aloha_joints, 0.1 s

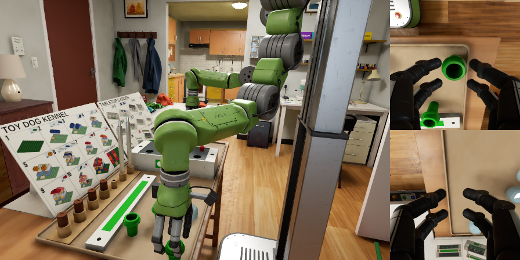R joints 12 -22 63 52 143 114 41, 457 -274 127, 0 0 -100, 0 100 0, 24, tips 18 -20 146, 18 20 147, -18 20 147, -18 -20 146. L joints 60 -7 32 65 36 -110 -114, 276 536 69, 0 0 -100, 0 100 0, 41, tips 18 29 147, 18 -28 147, -18 -28 147, -18 28 147. Torso joints 831. Base. Camera 140 927 453, 23 -93 -29, -97 -25 3
[1.049, -0.123, 0.566, 1.141, 0.625, -1.928, -1.995, 0.32, 0.018, 0.029, 0.147, 0.018, -0.028, 0.147, -0.018, -0.028, 0.147, -0.018, 0.028, 0.147, 0.202, -0.378, 1.097, 0.908, 2.487, 1.985, 0.717, 0.19, 0.018, -0.020, 0.146, 0.018, 0.020, 0.147, -0.018, 0.020, 0.147, -0.018, -0.020, 0.146, 0.831, 0.000, 0.000, 0.000]

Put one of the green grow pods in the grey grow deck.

[1.048, -0.112, 0.539, 1.127, 0.603, -1.883, -2.017, 0.32, 0.018, 0.029, 0.147, 0.018, -0.028, 0.147, -0.018, -0.028, 0.146, -0.018, 0.028, 0.147, 0.202, -0.378, 1.097, 0.909, 2.487, 1.985, 0.717, 0.19, 0.018, -0.019, 0.147, 0.018, 0.019, 0.147, -0.018, 0.020, 0.147, -0.018, -0.019, 0.146, 0.831, 0.000, 0.000, 0.000]
